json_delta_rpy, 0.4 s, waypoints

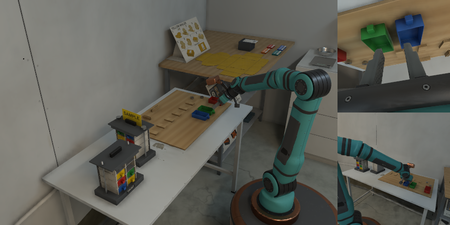R 433 -407 99, 60 -24 -76, 37 93 0, 33. Base. Camera 350 1400 1045, 18 -86 -48, -98 -20 -2

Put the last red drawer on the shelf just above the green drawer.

{"arm": {"position": {"x": -56.7, "y": -157.6, "z": -19.2}, "rotation": {"roll": -0.2, "pitch": 0.2, "yaw": -0.2}}, "base": {"forward": -0.1, "left": 0.0, "turn_left": 0.0}}
